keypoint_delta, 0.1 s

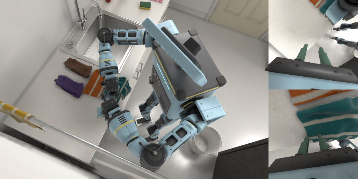R -49 1234 506, 4 100 -4, 39 2 92, 31. L -86 1097 351, -17 98 11, 98 15 16, 39. Base. Camera 2173, 7 90 43, 100 -7 0

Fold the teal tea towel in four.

R501509501499501500500501500 L500500500 B500500500
